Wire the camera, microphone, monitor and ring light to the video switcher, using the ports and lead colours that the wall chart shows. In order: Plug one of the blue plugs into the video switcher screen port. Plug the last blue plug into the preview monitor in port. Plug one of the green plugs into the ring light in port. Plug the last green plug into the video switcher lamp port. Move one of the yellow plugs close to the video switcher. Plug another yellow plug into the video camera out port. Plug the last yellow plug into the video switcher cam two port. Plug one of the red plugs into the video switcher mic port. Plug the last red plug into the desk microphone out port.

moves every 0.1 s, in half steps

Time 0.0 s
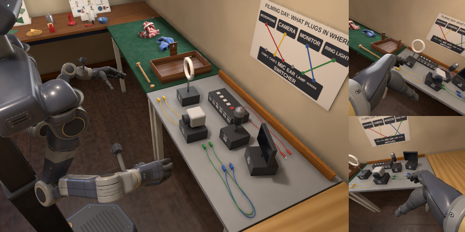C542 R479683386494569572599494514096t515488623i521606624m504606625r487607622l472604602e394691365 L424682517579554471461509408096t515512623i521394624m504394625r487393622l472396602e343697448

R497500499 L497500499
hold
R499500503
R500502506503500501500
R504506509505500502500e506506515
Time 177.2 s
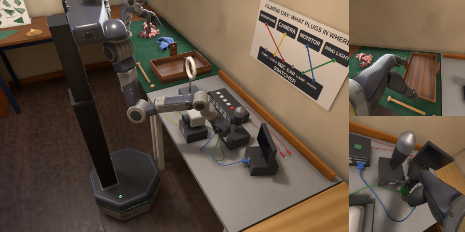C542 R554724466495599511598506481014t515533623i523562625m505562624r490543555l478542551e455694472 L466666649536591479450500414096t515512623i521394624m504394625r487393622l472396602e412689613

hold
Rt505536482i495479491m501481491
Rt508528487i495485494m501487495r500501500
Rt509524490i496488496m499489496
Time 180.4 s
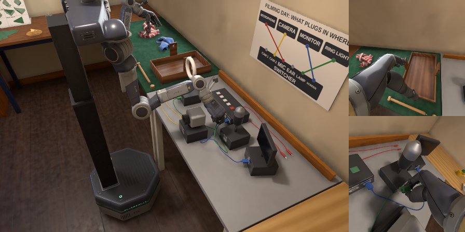C542 R553723486505599512574504433000t512551620i522546623m506556626r490543555l478542551e457694479 L464665649537591479450500414096t515512623i521394624m504394625r487393622l472396602e412689613

R507512449494498502500t505512494m500486493
R505514448496498502500t505513494i499496498
R501518450497496499500t505508496i500498499m499488494r499500499
R498522453498496496500t504507497i500499499m497489494
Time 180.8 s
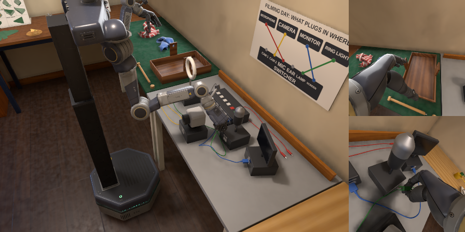C542 R554726474504599509576503435000t513552620i522546622m508557626r490543556l478542551e456694477 L464665649537591479450500414096t515512623i521394624m504394625r487393622l472396602e412689613

R493526455500496496500
R490530459500496496500
R487534462501494497500
R486538465503494497500
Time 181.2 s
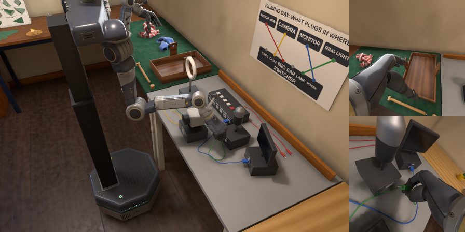C542 R553733465506599510578502438000t513551620i522546622m506556626r489543555l478542551e451696478 L464665649537591479450500414096t515512623i521394624m504394625r487393622l472396602e412689613

R486538467
R488534470501496497500
R490528476
R493518483501498497500
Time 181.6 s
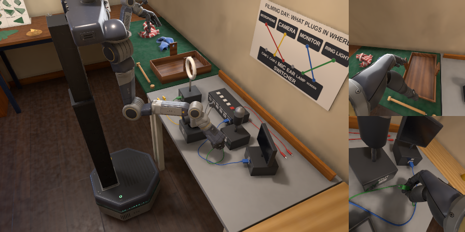C542 R550741459507599512580501440000t513551620i522546622m506556626r489543555l478542551e448696479 L464665649537591479450500414096t515512623i521394624m504394625r487393622l472396602e412689613

R494510491
R496504495
hold
hold
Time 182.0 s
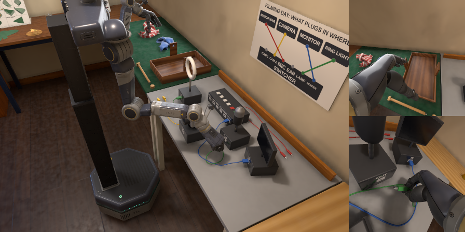C542 R550742458508599512580501440000t513551620i522546622m506556626r489543555l478542551e447696480 L464665649537591479450500414096t515512623i521394624m504394625r487393622l472396602e412689613

hold
hold
R494504500498498501500
R491508499
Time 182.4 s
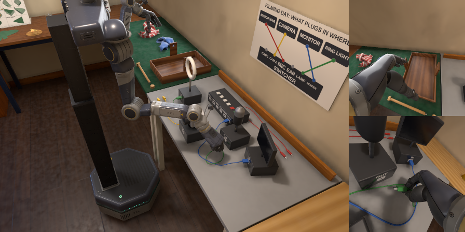C542 R549743458507599511581501441000t513551620i522546622m506556626r489543555l478542551e447696480 L464665649537591479450500414096t515512623i521394624m504394625r487393622l472396602e412689613

R487514501498496501500t504509496i499498499m500488494r500500501
R485516500496494502500t505513494i499496499m500486493
R502494499502502499500t505514493i499495498m499485492
hold
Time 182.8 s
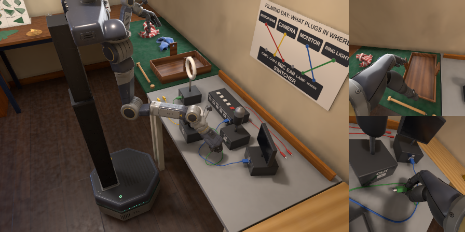C542 R549743458508599511581500441000t513552620i522546622m505556626r490543556l478542551e446697481 L464665649537591479450500414096t515512623i521394624m504394625r487393622l472396602e412689613

R504492498
Rr500500499
hold
Rt505513493r500501500
R496502500498498501500t504503498i500503500m502492495r500499502l500499501
R493506499t503490502i501509502m502499498r500498506l501498505
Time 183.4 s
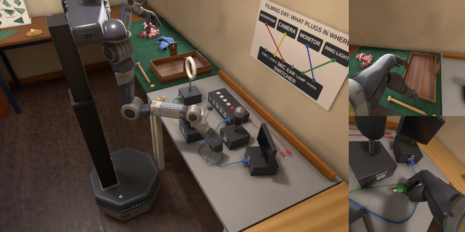C542 R549744458507599511581501442000t513551620i522546622m504555626r490543556l478542551e446696480 L464665649537591479450500414096t515512623i521394624m504394625r487393622l472396602e412689613

R489512500498496501500t502481505i501515504m502506500r500498508l501497506
R485514500498494501500t502484505i501511504m501502500r500499507l501498507
R485516500496494502500i501509503r500499505
R485516500496496502500t501498501
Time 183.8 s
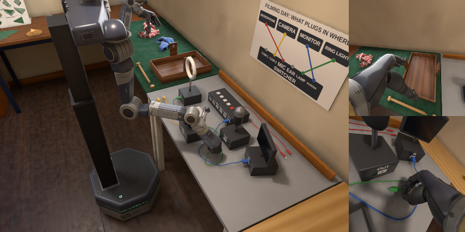C542 R546747458506599509583500445008t515536624i523558626m506559625r490540565l479539559e444697482 L464665649537591479450500414096t515512623i521394624m504394625r487393622l472396602e412689613

R485516500498496501500t501509498i500496499m500496499r501500500l500501500
R487514499497494499500t500506500i500495500m500495500r500500501l500500501
R488512498m500495500
R491506499498498501500t500493501i500504500m500504500
